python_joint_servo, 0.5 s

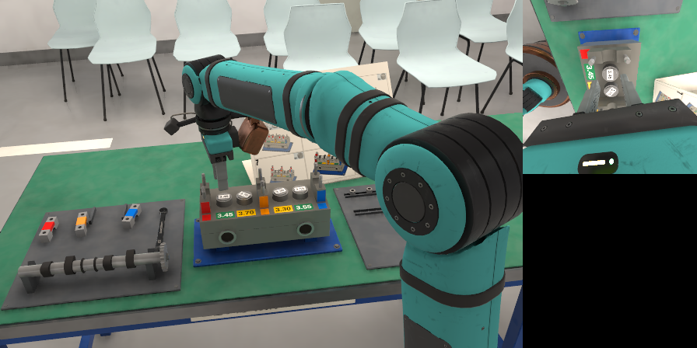R joints -33 4 96 -1 80 107, 598 340 949, 0 -1 -100, 96 28 0, 38. Camera -269 224 1500, 85 3 -53, 0 -100 -5
arm.servo_j([-0.567, 0.069, 1.684, -0.009, 1.390, 1.859])
arm.gripper.move(0.038)

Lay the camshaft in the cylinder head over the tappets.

arm.servo_j([-0.697, 0.068, 1.622, -0.054, 1.409, 0.930])
arm.gripper.move(0.058)
